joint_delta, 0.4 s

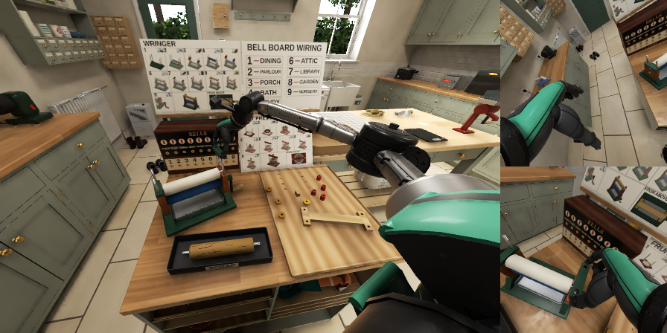R joints 82 51 -74 82 -98 60 -144, 610 -210 254, -7 34 -94, 100 3 -7, 50, tips 15 3 125, 15 92 126, 6 45 63, -10 42 56, -22 41 51. L joints 7 120 25 105 113 -74 26, 419 337 505, 0 0 -100, -100 0 0, 96, tips 15 12 123, 21 -106 124, 4 -106 125, -13 -107 122, -28 -104 102. Torso joints 360. Base. Head -29 35. Camera 90 -44 573, 70 -40 -59, -49 -87 1

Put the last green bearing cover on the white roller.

R496499499499498495500485t501523499i501478500m500499501r500500500l501500501 B500500500
